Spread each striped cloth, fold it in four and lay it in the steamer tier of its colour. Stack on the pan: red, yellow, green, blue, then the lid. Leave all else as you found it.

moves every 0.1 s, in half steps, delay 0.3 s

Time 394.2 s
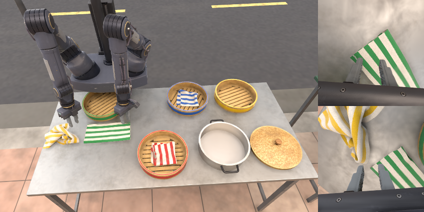C549 R377737418495599484561516578033e374604449 L447747429495598483437484424036e455611449

R480482483505532496503 L500498494505534494504
R480482483507532496500 L503498495507534494500
R480482483507532494500 L503498495507534494500
R478482481505532494500 L501498496505534494500
R482484482505530496500 L503498495505532496503
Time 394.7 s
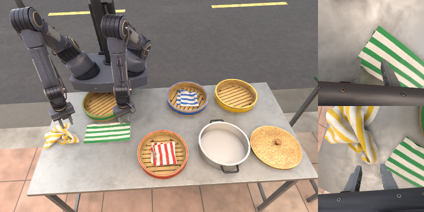C549 R371732413495599490582510557036e364603450 L447746427495599490416490447040e453612450

R486488487504520499500 L502500493505532496500
R493494496500508500503 L502500493505530494500
L502498499503518497500
hold
hold
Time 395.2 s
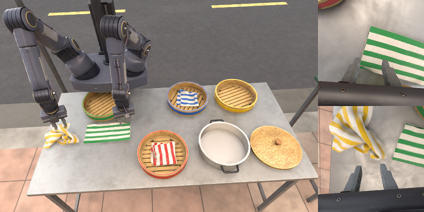C549 R366729408497600496593504535036e360603451 L448746425498600497403497476043e452613449

hold
hold
hold
L512512511500502500503
L521524523501506498500
L522528525501506498500
